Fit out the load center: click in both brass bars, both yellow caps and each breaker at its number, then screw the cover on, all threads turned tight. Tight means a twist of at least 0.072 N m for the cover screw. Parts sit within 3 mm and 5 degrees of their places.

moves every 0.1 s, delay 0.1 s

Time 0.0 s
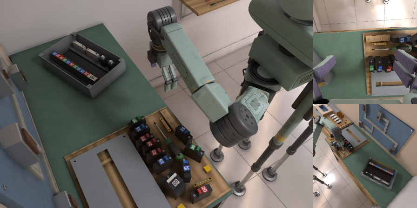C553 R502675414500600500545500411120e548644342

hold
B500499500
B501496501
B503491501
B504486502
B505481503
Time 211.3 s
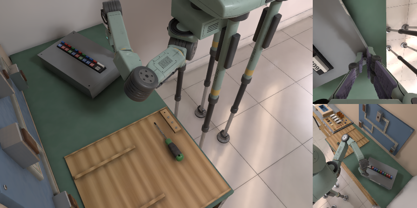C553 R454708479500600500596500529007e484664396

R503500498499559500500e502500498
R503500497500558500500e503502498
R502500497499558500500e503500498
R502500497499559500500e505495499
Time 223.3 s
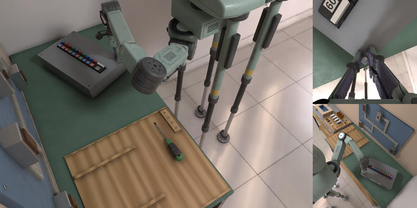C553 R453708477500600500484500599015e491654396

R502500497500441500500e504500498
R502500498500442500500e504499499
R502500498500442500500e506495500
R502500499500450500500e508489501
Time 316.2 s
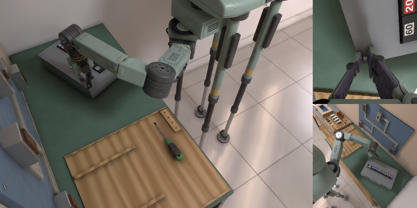C553 R422708438500600500572500569014e499655392

R499500497500441500500e501502499
R499500497500440500500
R500501497500440500500e502501499
R501500497500441500500e503500499
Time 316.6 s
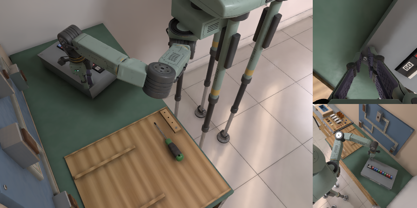C553 R421708437500600500486500599014e500654392

R502500497500442500500e502506497
R502500497500440500500e503501499
R503500498500441500500e502501499
R503500499500440500500e503500499
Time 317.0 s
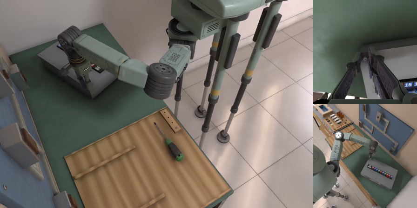C553 R422708435500600500424500565014e500655392

R503500500500441500500e503497500
R503501500500441500500e502499500
R503500501500449500500e502498500
R502500501500461500485
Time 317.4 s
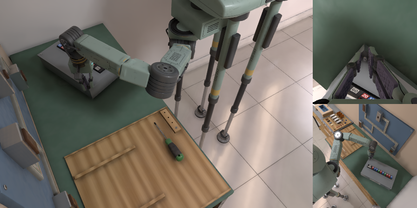C553 R423708435500600500401500487014e502654391

R501500500500478500500
hold
hold
hold
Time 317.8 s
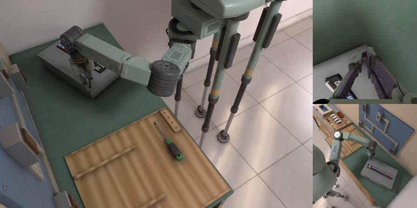C553 R424708436500600500412500452008e503652392

hold
hold
hold
R499501500500502500500
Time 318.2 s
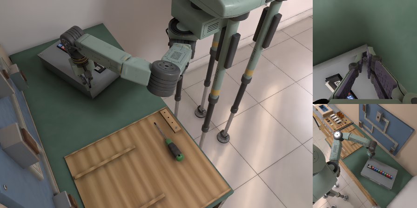C553 R424708436500600500412500452007e503653392

R499501500500514500500
R498501499500529500500
R497501499500544500500
R497501500500555500500
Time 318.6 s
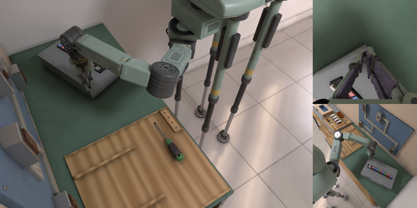C553 R423708435500600500405500470007e502654391

R497501500500559500500e490522496
R497500501500561500500
R497500502500561500500e493514498
R498500502500561500500e497503500
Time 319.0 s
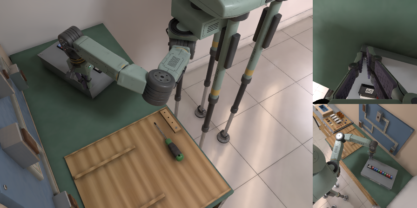C553 R422708435500600500412500547007e498662390

R498500503500561500500
R499500503500561500500e499498501
R500500503500561500500
R500500503500559500500e498502500
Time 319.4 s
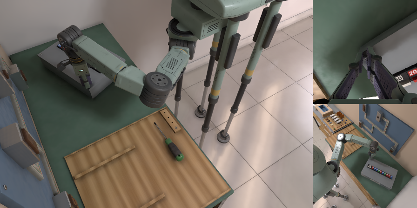C553 R421708437500600500479500598007e497664390

R501500502500559500500e501498500
R502500502500560500500
R502500502500561500500e502498500
R503500501500559499500e501498500
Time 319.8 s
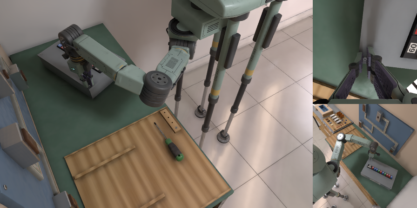C553 R422708438500600500559500580007e496664390

R503500500500556499500e501499500
R503500500500553499500e503497500
R503500499500550500500
R502500499500550500500e501504498
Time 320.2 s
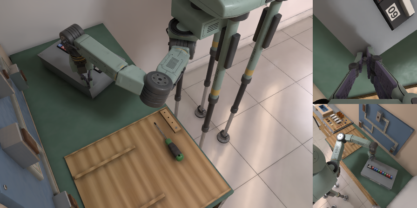C553 R423708439500600500600500505007e497664390

R502500499500548500500e502497500
R502500499500548500500
R502500499500547500500e502499500
R502500499500548500500e503497500
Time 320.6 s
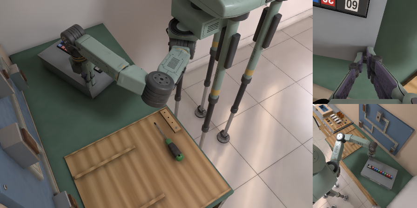C553 R423708438500600500586501448007e498664389

R502500498499548500500
R502500498499548500500e500504499
R501500497500548499500e502497500
R500500497500547500500
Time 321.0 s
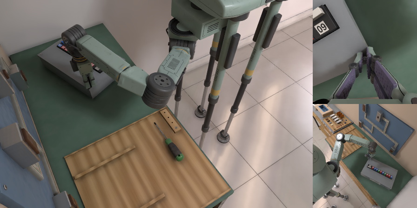C553 R424708438500600500535500406007e499664389

R500500497500542500500
R500500498499535500500
R500500498500521500500
R500500499500509500500
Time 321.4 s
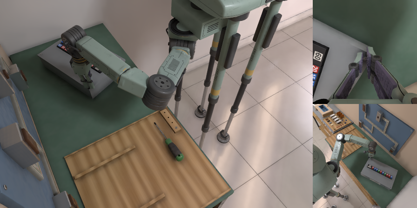C553 R424708437500600500477500403008e498666388

hold
hold
R500500499500500500510
R500500499500500500509
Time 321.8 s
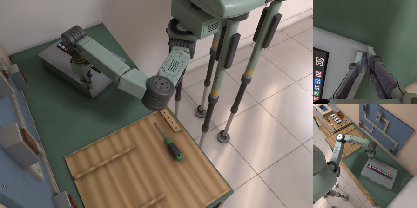C553 R424708437500600500469500405008e498667388

hold
hold
R501500500499499500500
R505495498500496500500
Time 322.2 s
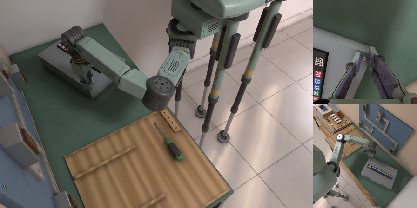C553 R424708436500600500469500405017e498667388

R511491495500491500500
R524491488500480500500e528490495
R536494483500470500500e543489493
R546497478500463500500e555490493
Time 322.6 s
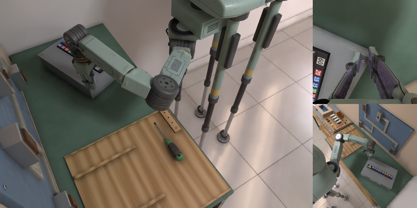C553 R429705434500600500482500402017e504665387

R548499476500461500500e558493496
R549500476500460499500e562494499
R550500476501459499500e564494504
R550500476501460499500e564494509
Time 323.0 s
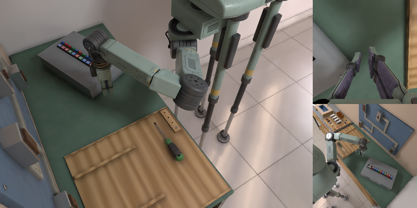C553 R448705425499600500536500407017e528662385

R551500475500459499500
R549500476500460499500
R549500476500460500500
R549500475500460500500
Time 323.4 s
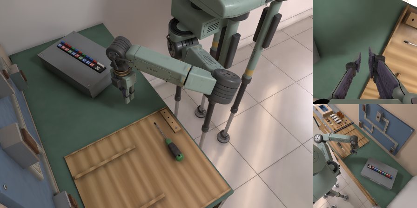C553 R469705415500600500581500442017e555660391

R550500475500459499500
R550500475500459499500e553496537
R549501476500460499500e547496539
R549504476500460499500e544497541
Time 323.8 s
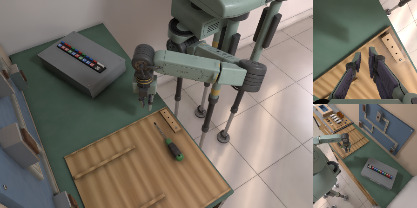C553 R492705403499600500600501502017e583660408

R549508476500460499500
R544514478500464500500
R538520481500469500500
R525523488500480499500
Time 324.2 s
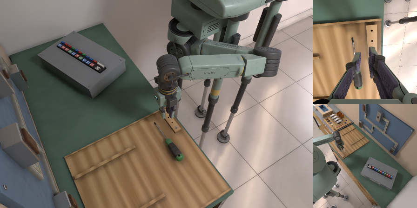C553 R509708395499600500587500549017e595661420

R513521494500490499500
R504513498
hold
hold
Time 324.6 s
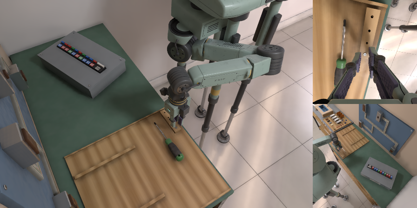C553 R516716391500600501576500565017e600664425

hold
R499506501
R499513501
R499514500
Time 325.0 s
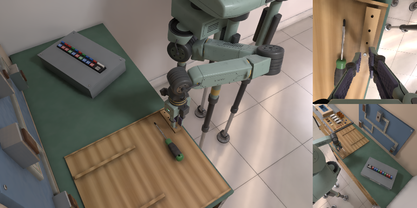C553 R516717392500600500576500565017e600664425

R500511500
R500506500
R500503500499500500483
R500501500
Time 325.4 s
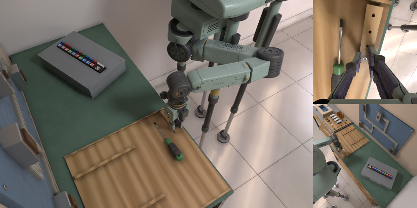C553 R516721392500600500576500565017e600667424

hold
hold
hold
hold
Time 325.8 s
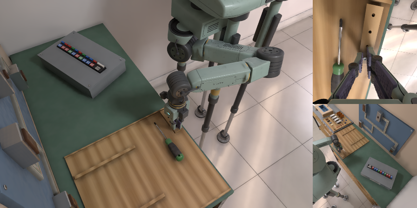C553 R516722392500600500576500565008e600667424

hold
hold
R500500500
R500497500
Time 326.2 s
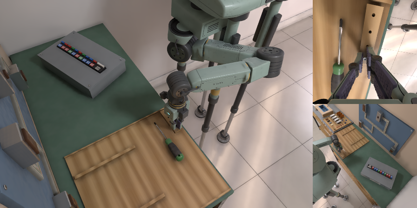C553 R516722392500600500576500565007e600667424

R500495500
R500492500
R500491500
R500489500
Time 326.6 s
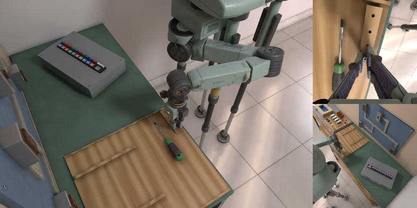C553 R516720392500600500576500565007e600666424

R500487500
R498483501501499500500
R495478503501497500500
R484472511500492500500e488475497
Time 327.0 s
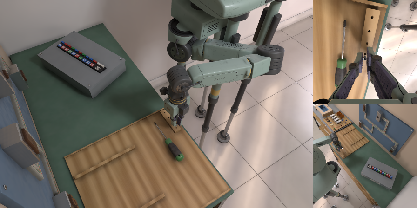C553 R515713392500600500575500566007e599662424

R473468519500487500500e481468492
R463473526500483500500e475478480
R458480530500481500500e470487471
R456488533501480500500e466491468
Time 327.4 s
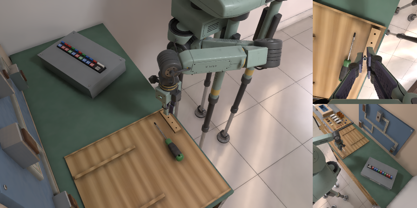C553 R506702399500600499564500577007e592653421

R455491535501479501500e460493466
R454494535500478501500e455499462
R455497536500477501500e449503461
R456499537501478501500e445502465
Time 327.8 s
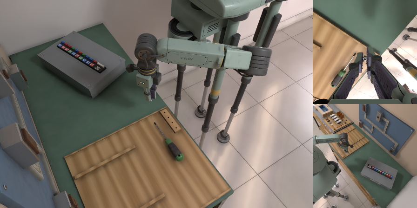C553 R487698413501600499539500592007e576650407

R457500537501478501500e443497472
R457500537500478501500e438497476
R456501538500477501500e432502478
R457501539500477501500e432500485
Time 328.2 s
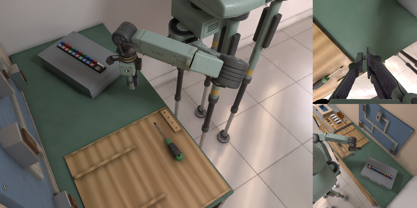C553 R470698428501600500508500600007e552649394

R458500540501477501500e431501491
R459500541500478501500e431501497
R460500540500478501500e433502502
R460500540500478501500e431507506
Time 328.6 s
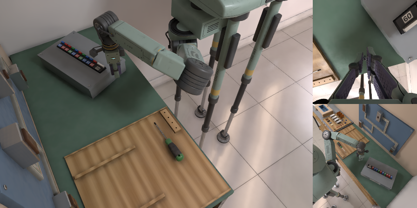C553 R452698444500600500477500597007e523649390

R460500542501477500500e434504513
R461501542501477500500e439502518
R462500543500477501500e444498524
R462500543500478502500e446502526
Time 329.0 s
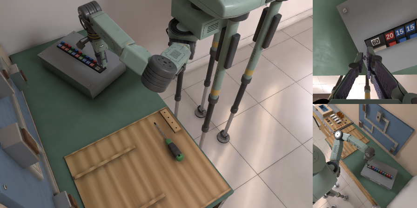C553 R434698464501600500444501583007e490649398

R463500543500478501500e449503529
R463500544501478501500e453500533
R463500545500477501500e453504536
R465500545500478501500e458503538
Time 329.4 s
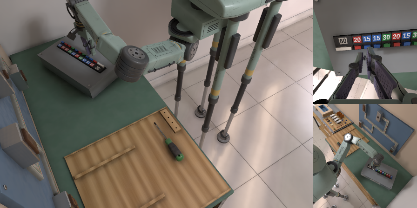C553 R421698479501600500424501565007e474650408

R466501545500478501500e463499542
R466500546500477501500
R466500546500477501500e469502545
R466500547501478501500e468510547
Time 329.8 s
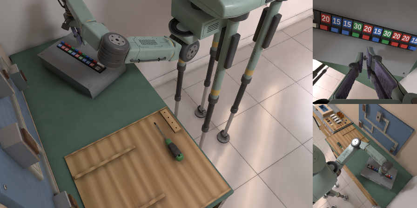C553 R407698498501600500408501538007e458649425

R467501547501478501500e472509549
R468502547500478501500e478504552
R471503543500480502500e483502550
R478507532500485502500
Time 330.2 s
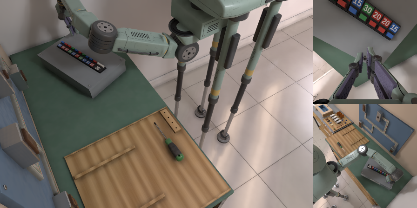C553 R394698518501600500400501508007e447652446

R486511518500490501500
R493508507
hold
hold
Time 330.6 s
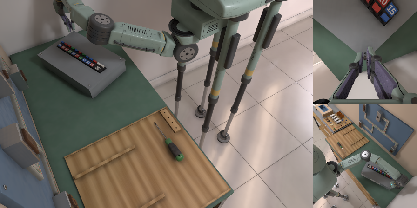C553 R388701528500600500400500492007e443654458

R500500499
hold
hold
R500506499
R500511499
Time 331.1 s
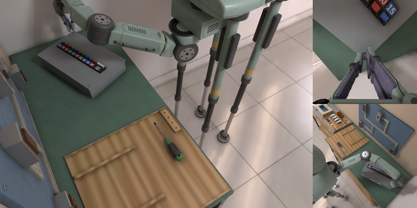C553 R388701528500600500400500492007e443654458

R500513499
R500510500
R500506500
hold
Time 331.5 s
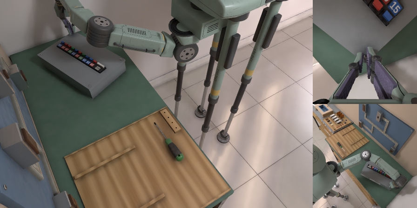C553 R388706527500600500400500493007e443656457

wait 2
R500502500
R500504500
R500504500
R500503500500502500500
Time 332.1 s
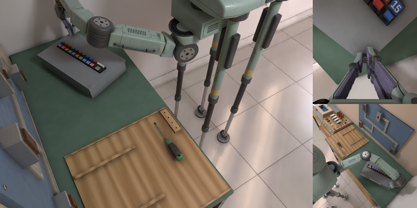C553 R388707527500600500400500492007e443656456

R499502500500513500500
R498502500500528500500
R498502500500543500500
R497502501500553500500
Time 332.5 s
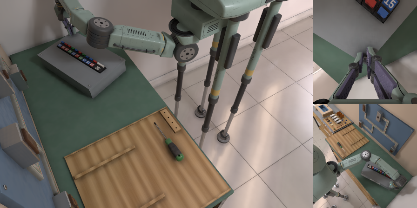C553 R388707527500600500401500511007e442657456

R497502502500557500500
R498502502500559500500
R498502502500560500500
R499502503500560500500
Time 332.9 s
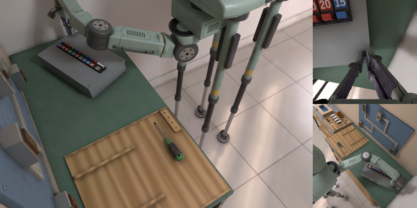C553 R386707528500600500437500577007e441660457

R499502503500560500500
R500502503500560500500
R501501503500560500500
R501501503500560500500
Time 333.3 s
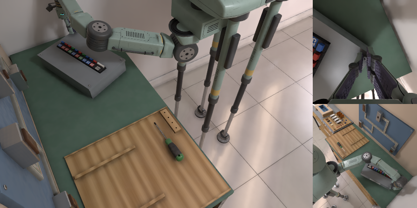C553 R386707529500600500515500599007e440663459

R502501502500560500500
R502501502500560500500
R503501501500559499500
R503501500499559500500
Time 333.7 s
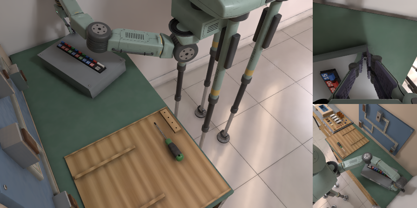C553 R387707530500600500583500555007e439665459

R503501500500559500500
R503501499500558500500
R503501499500558500500e501497497
R502501498499559500500
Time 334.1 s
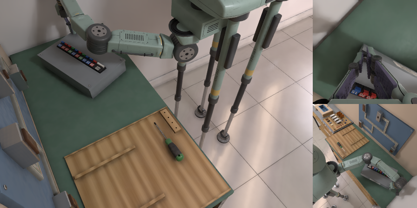C553 R388707531500600500597501475007e439667458

R502501497499559500500
R501501497499559500500
R501501497500559500500
R500501497500558500500e501496497
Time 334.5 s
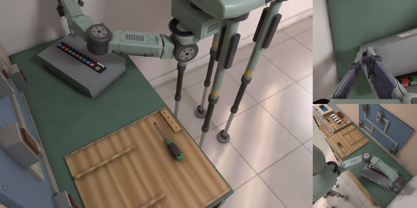C553 R389707530500600500546500411007e439667457

R499501497499558500500
R499501497499558500500
R498501497500551500500
R498501498500539500500
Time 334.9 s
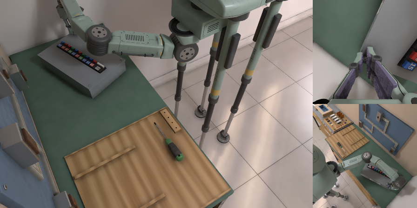C553 R389707529500600500467500406007e440666456

R499501499500522500500
hold
hold
hold
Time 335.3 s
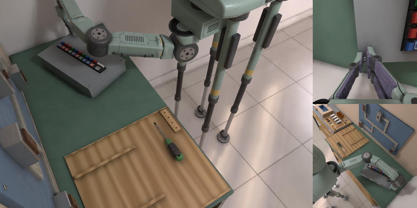C553 R389708528500600501435500424007e439667456

R499500500500500500510
R499500500500500500507
hold
hold
hold
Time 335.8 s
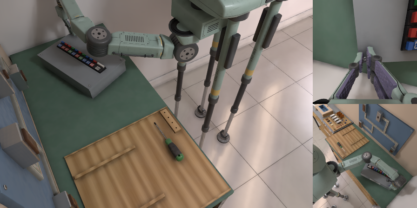C553 R389708528500600500434500425007e439667456

hold
hold
hold
R501500501499492500500
